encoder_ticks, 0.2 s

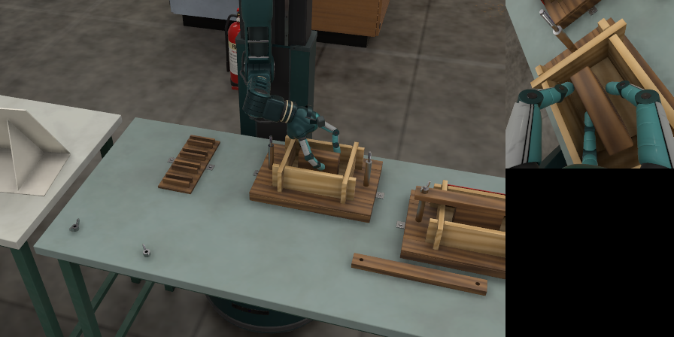R joints -15 -20 129 72 -95 88, 235 229 91, 9 57 -82, 46 -75 -48, 56, tips 0 -36 153, 32 18 152, -31 18 153. Torso joints 693. Base. Camera 1525 438 1133, -73 -24 -64, -28 96 -3
1878,1816,3516,2866,967,3048,56,0,-36,153,32,18,152,-31,18,153,693,0,0,2048

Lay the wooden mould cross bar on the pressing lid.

1869,1822,3557,2862,966,3104,64,0,-40,153,35,20,152,-35,20,153,693,0,0,2048
